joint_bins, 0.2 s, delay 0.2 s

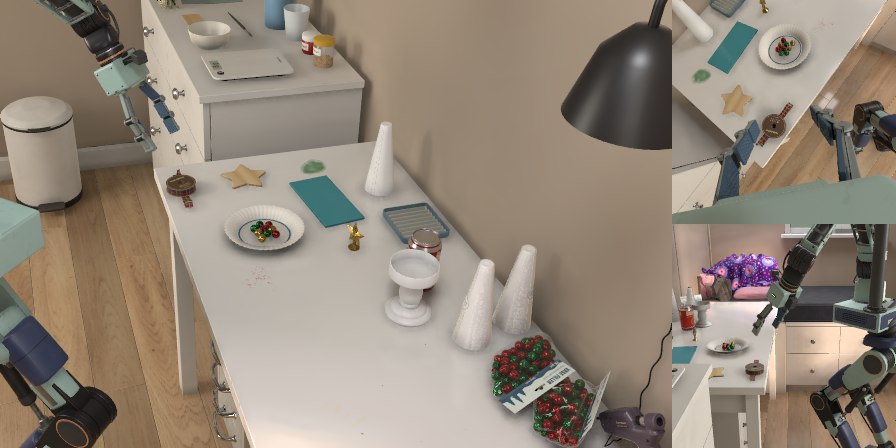R joints -104 36 -8 93 -34 57 113, 98 539 162, 53 5 -85, 9 -100 0, 89. Torso joints 268. Camera 1040 -737 995, -31 77 -56, 91 41 6

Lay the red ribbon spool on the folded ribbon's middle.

done
